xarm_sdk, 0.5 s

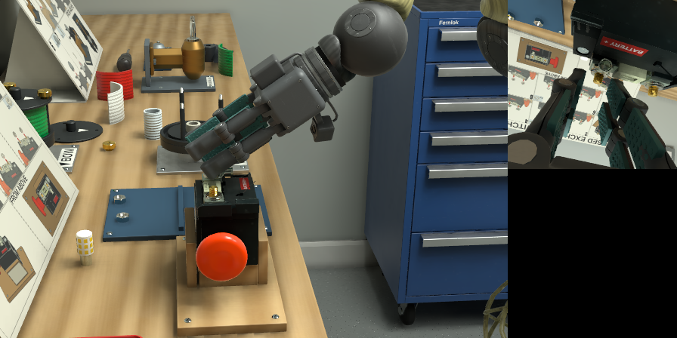R 769 -46 161, 75 -34 -57, 42 91 1, 28. Camera 1191 810 525, -46 -81 -38, -87 49 0
arm.set_servo_cartesian([768.7, -46.2, 160.6, 178.9, 54.9, 154.4])
arm.set_gripper_position(209)

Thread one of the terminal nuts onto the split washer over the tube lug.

arm.set_servo_cartesian([775.1, -64.6, 181.7, 179.3, 51.2, 150.7])
